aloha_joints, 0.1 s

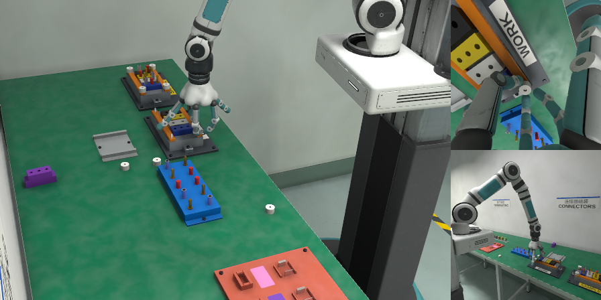R joints 20 43 117 0 21 -123, 480 -152 65, 0 0 -100, -22 98 0, 28, tips 0 -22 146, 112 -37 129, 13 18 146, -13 18 147, -107 -35 135. Torso joints 783. Base. Camera 797 1233 884, -23 -81 -53, -97 26 3
[0.348, 0.748, 2.037, 0.000, 0.360, -2.138, 0.18, 0.000, -0.022, 0.146, 0.112, -0.037, 0.129, 0.013, 0.018, 0.146, -0.013, 0.018, 0.147, -0.107, -0.035, 0.135, 0.783, 0.000, 0.000, 0.000]

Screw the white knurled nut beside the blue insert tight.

[0.348, 0.747, 2.038, 0.000, 0.359, -2.133, 0.17, 0.000, -0.022, 0.147, 0.112, -0.037, 0.130, 0.013, 0.018, 0.146, -0.012, 0.017, 0.147, -0.111, -0.036, 0.130, 0.783, 0.000, 0.000, 0.000]
